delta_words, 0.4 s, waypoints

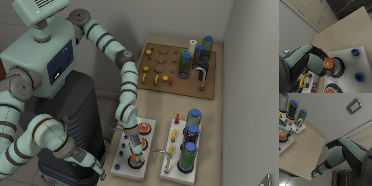R -159 779 385, 0 100 0, 92 0 -38, 81, tips 13 -10 103, 18 89 104, 3 90 105. L -18 1004 553, 0 100 1, -47 -1 88, 37, tips 13 -13 104, 18 -62 105, 4 -62 105. Base. Camera 1906, 0 74 67, 100 0 0

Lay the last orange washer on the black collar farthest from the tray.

R right 0 tipaway 0 L left 2 down 7 tipaway 0 close 14t499496500i500502500m500502500 B500500500
